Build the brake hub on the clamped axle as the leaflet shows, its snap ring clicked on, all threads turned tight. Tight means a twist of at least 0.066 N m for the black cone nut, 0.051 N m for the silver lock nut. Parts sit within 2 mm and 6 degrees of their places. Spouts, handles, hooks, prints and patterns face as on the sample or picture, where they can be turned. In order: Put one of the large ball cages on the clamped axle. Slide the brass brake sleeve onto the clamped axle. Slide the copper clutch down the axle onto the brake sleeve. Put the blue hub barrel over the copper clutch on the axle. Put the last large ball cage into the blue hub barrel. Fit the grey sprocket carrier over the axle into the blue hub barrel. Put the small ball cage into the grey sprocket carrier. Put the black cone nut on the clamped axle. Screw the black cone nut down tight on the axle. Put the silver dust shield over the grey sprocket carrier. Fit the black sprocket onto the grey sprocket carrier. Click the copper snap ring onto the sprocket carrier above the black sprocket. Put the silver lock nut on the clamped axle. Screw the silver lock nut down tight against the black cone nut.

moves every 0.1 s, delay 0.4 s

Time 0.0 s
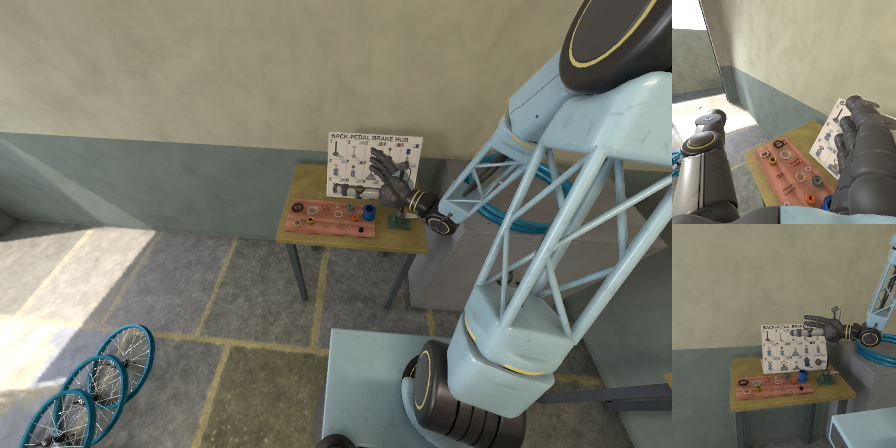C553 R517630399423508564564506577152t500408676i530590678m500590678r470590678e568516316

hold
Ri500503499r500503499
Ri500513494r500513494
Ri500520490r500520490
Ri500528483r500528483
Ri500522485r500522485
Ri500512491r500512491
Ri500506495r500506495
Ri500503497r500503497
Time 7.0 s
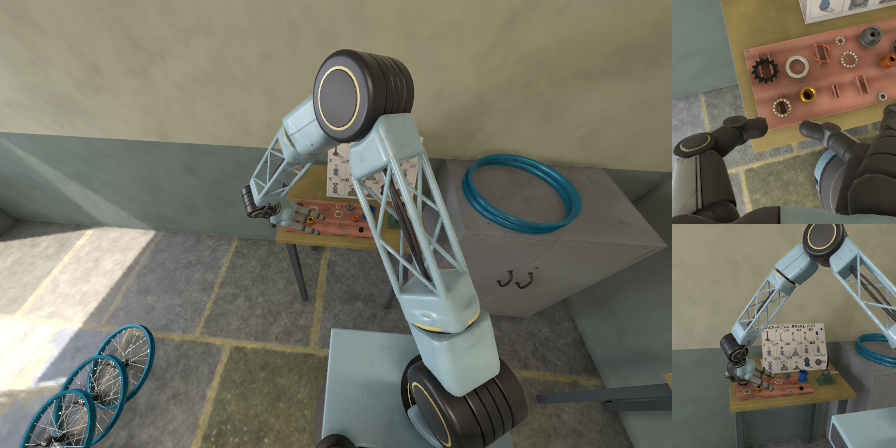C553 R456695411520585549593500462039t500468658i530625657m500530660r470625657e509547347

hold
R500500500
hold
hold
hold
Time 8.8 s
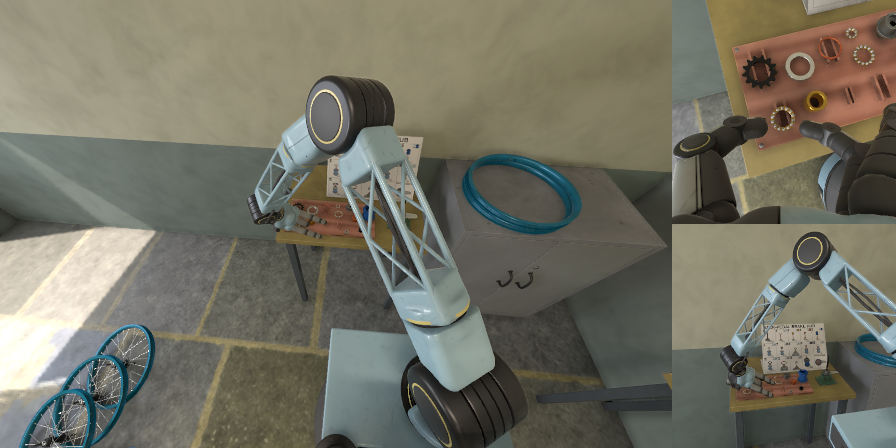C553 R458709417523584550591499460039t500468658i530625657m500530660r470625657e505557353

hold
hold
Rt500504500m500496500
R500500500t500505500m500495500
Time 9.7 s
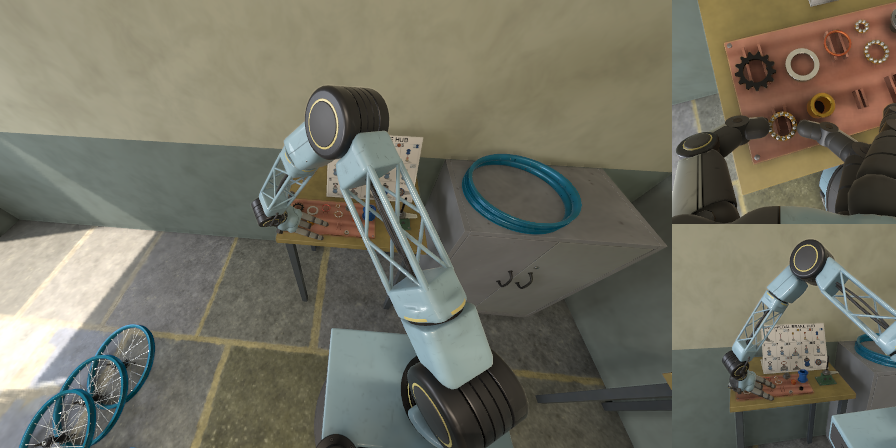C553 R459715419522584550592500460032t500471658i530625657m500526660r470625657e504562356

Ri500493506r500493506
Rt500504498i500492506m500495498r500492506
Ri500492506r500492506
Ri500492506r500492506
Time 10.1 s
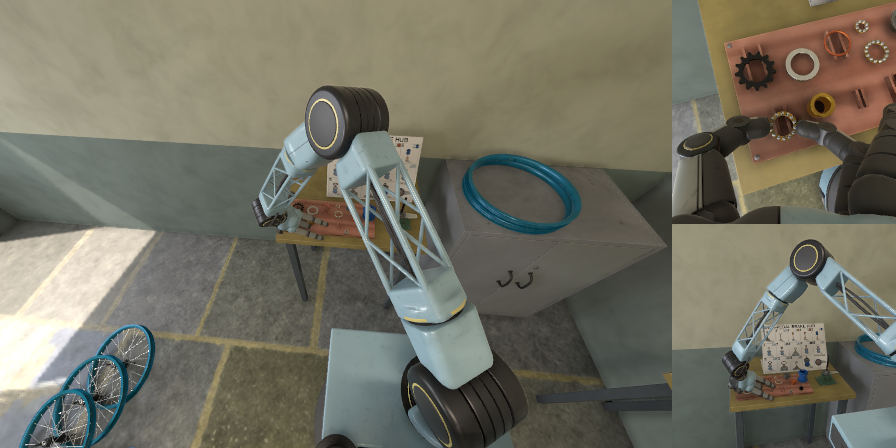C553 R459715419522584550592500460031t500471658i530623659m500525660r470623659e504562356

Ri500492505r500492505
Ri500492505r500492505
R500499500
R500494500i500493504r500492505
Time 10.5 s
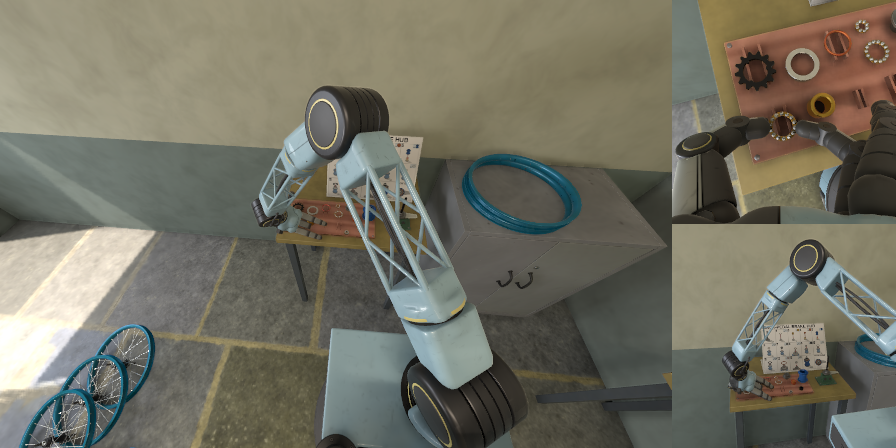C553 R459715419522584550592500460031t500471658i530613666m500525660r470614666e504562356

R500486500501500501500
R503474500r500493504
R508464500
R521457501
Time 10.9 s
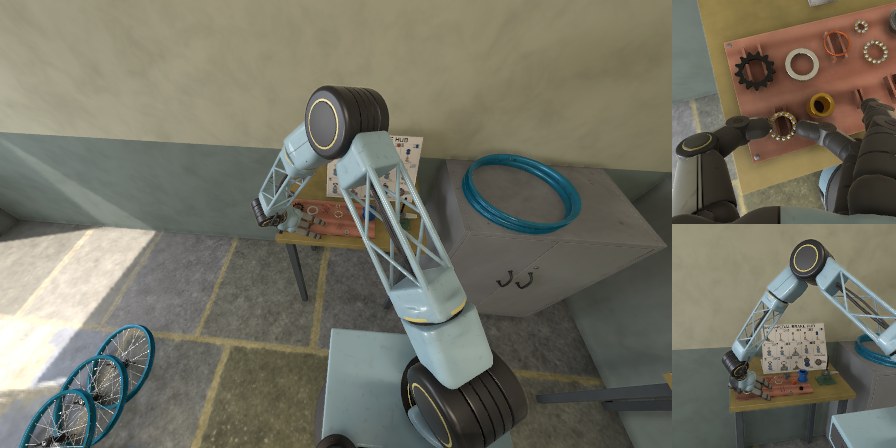C553 R459714419523584550592499460031t500471658i530606671m500525660r470609669e504562356

R533457502
R545465502
R551475503
R556484503
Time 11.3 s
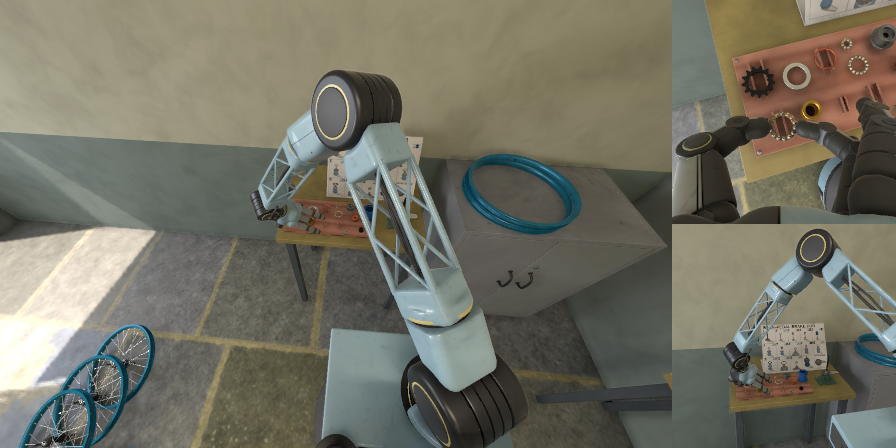C553 R461703419522583551592500460031t500471658i530601673m500525660r470602673e508555353

R558488503
R559490503500501499500
R559490503
R559490503
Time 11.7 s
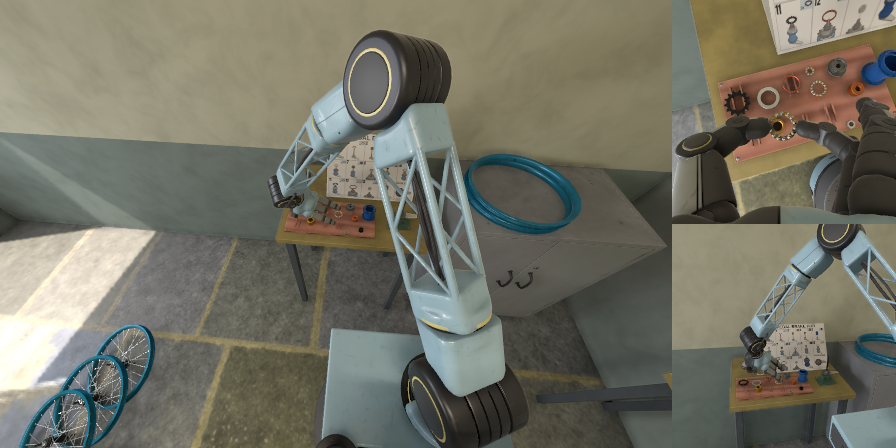C553 R479690420522584551592501460031t500471658i530601673m500525660r470601673e521541346

R559490503
R559490503
R558490503
R558490503
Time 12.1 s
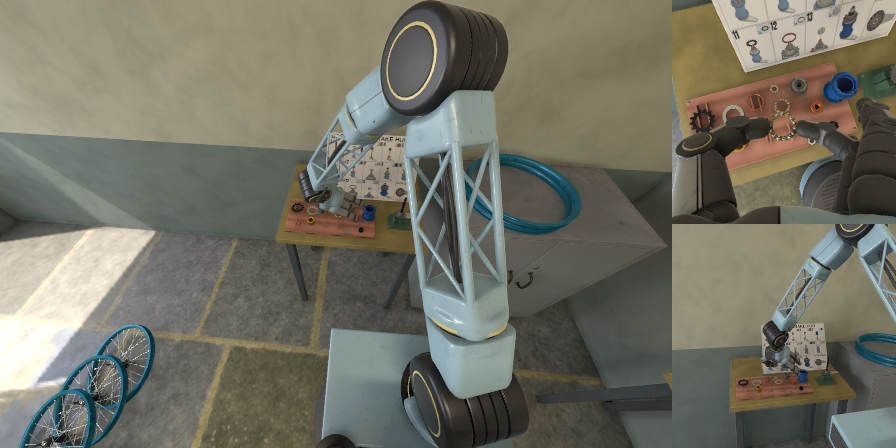C553 R502686421522583550591500459031t500471658i530601673m500525660r470601673e533533342

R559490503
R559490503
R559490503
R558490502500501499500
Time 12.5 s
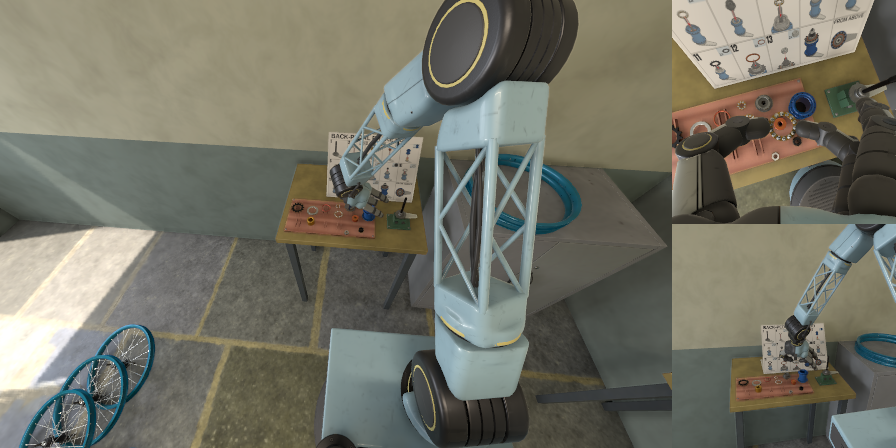C553 R526682422523583550591500459031t500471658i530601673m500525660r470601673e544527336

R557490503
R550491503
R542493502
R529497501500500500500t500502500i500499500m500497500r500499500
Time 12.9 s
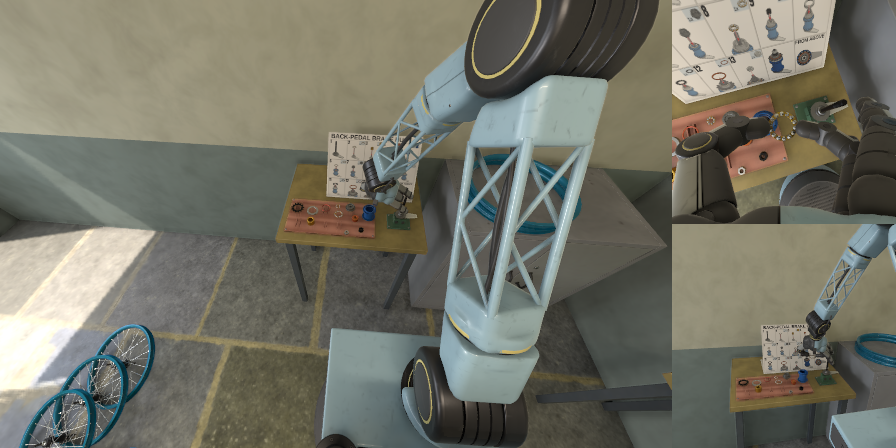C553 R552678423523584550591500459031t500471658i530601673m500525660r470601673e556522330

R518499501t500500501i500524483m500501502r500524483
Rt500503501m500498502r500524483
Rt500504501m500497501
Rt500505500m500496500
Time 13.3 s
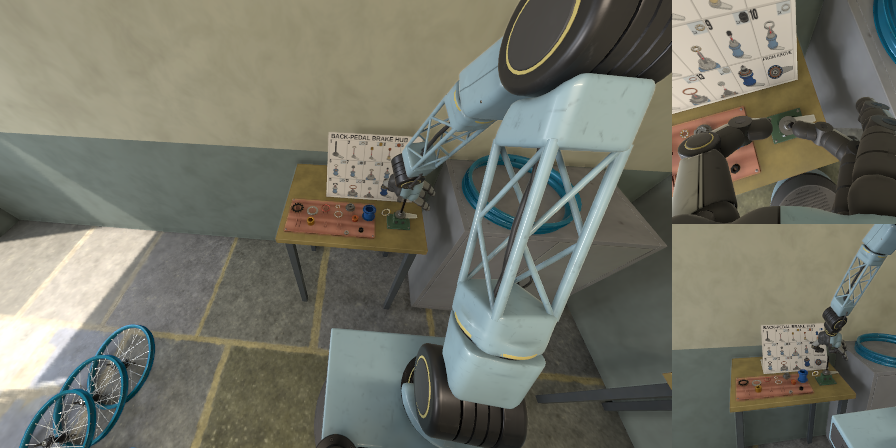C553 R568675424523584550591500459023t500474656i530601673m500520658r470601673e561521327

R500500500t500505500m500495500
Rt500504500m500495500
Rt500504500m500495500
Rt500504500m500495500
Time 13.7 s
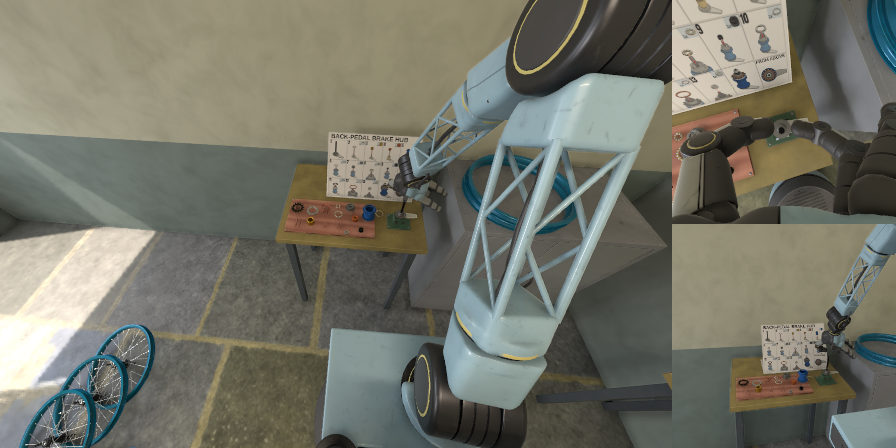C553 R571675424523584550591500459018t500477658i530624658m500518660r470623658e563521326

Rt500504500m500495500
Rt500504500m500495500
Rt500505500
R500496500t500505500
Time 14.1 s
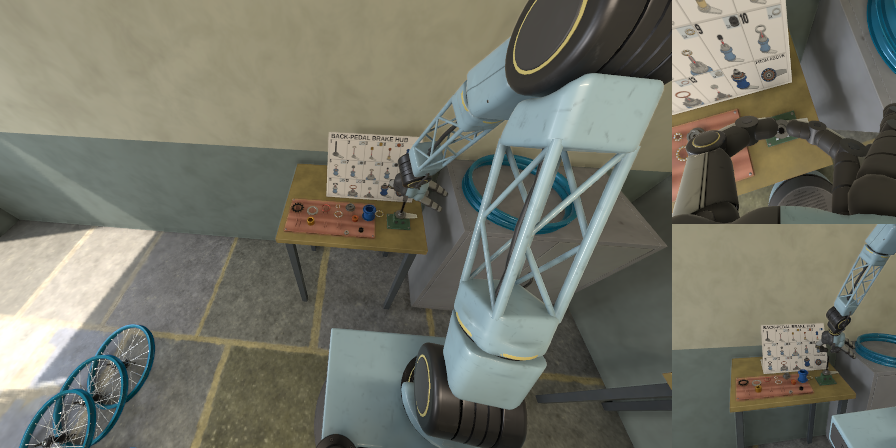C553 R571675424523584550591500459008t500481658i530625657m500512660r470624657e563521326

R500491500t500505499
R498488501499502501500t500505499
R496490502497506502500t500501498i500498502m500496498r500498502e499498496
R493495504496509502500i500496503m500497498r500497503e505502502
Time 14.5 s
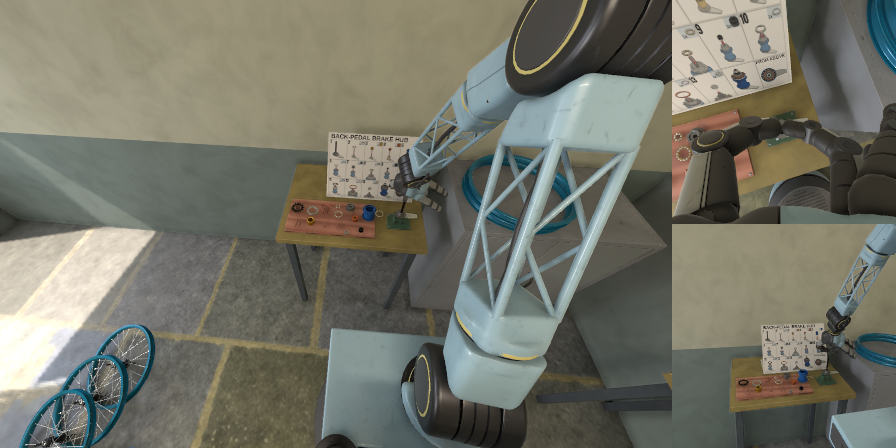C553 R571675424523584550591500459000t500486658i530625657m500507660r470624657e563521326

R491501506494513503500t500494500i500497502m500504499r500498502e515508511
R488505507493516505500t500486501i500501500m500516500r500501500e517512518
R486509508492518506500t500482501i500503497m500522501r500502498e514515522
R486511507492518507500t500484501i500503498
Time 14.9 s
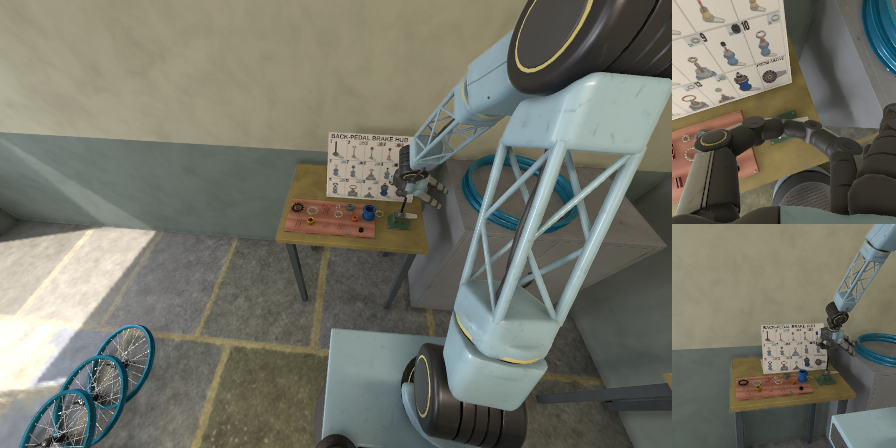C553 R570671425524585547589500454000t500488658i530624657m500508660r470624657e561519324

R486512507493518507500m500510500r500501499
R487513508493518507500
R487514508494518508500t500498500r500503497
R487515508494518508500t500500499r500504497
